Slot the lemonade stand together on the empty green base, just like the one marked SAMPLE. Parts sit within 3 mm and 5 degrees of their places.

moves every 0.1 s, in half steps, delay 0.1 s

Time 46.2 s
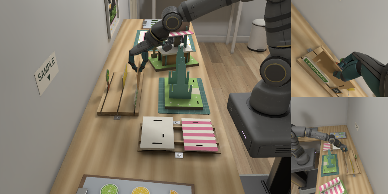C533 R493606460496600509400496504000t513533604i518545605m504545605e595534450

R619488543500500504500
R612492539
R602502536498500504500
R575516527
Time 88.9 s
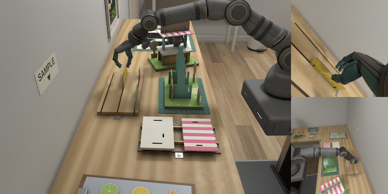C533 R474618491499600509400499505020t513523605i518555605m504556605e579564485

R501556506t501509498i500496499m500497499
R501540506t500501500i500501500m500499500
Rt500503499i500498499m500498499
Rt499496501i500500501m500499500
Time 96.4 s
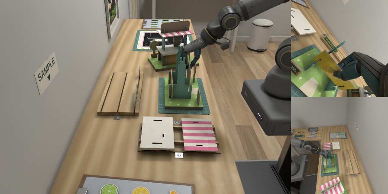C533 R538608469494599511400494504000t513534604i517546605m503546605e640533461

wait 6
R500508502500498500500
R502518502498496500500
R502530502
R500536500
R498536500t501510497m501495498
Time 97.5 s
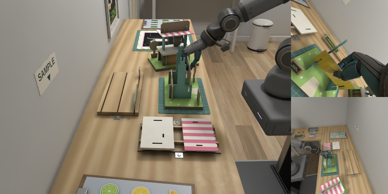C533 R539611469494599510400494503000t513534604i517546605m503546605e639533462

R498534500
hold
R500512500
hold
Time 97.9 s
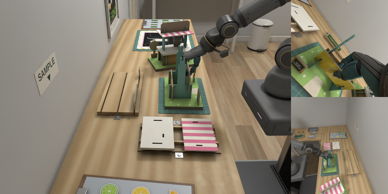C533 R539616469494599510400494503000t513533605i517545605m504545605e636533463

hold
hold
R498500502500498498500
hold
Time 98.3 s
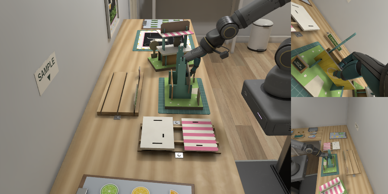C533 R539617469494599510400494503000t513533605i517545605m504545605e636533463

R498500502500498496500
R498502502500498496500
R498504500
R498508500
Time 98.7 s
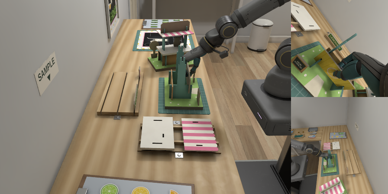C533 R539617469496599510400495502000t513533605i517545605m504545605e635533464

R498510500
R498512502
hold
R500506502
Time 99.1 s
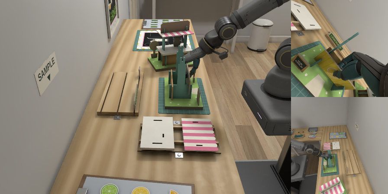C533 R538618469496599510400496501000t513533605i517545605m504545605e634533464

hold
hold
hold
R498508502
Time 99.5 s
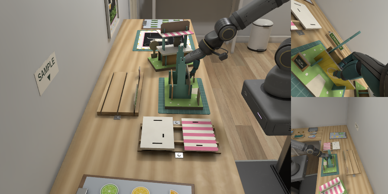C533 R539619469496599510400496501000t513533605i517545605m504545605e634533464

R498518502
R498528502
R500532500
R500528500
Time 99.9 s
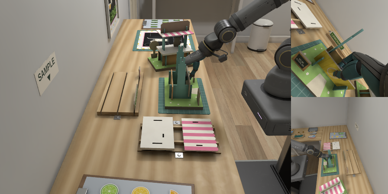C533 R539621469496599510400496501000t513533605i517545605m504545605e632533465

R500520500
R498512500
hold
hold
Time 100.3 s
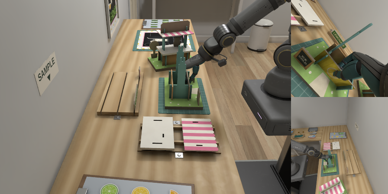C533 R539625469496599510400496501000t513533605i517545605m504545605e630533465

hold
Rt501511496i500495498m499496497
hold
hold
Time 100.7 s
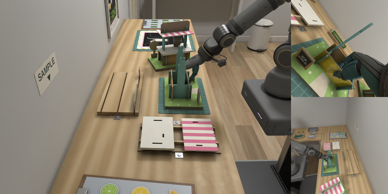C533 R538625469496599510400496501000t513533605i517545605m504545605e629533466

Rt500505498i500497499m501498499
Rt500499500i500499500m501500500
Rt500499500i500501500m501501500
Rt500498500i500502500m500502500
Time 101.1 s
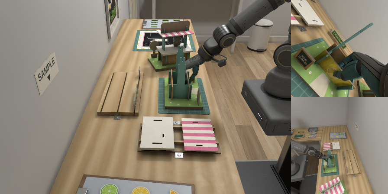C533 R538625469496599510400496501001t513533605i518546605m504546604e629533466

Rt500498500i500502500m500502500
Rt500497500i500503500m500503501
Rt500495500i500505500m500505501
hold
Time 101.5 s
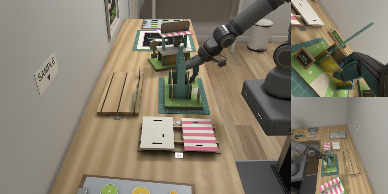C533 R538625469496599510400496501006t512530605i518548605m504548605e629533466

hold
hold
R500490500t500497500i500503500m500504500
R500470500i500503500
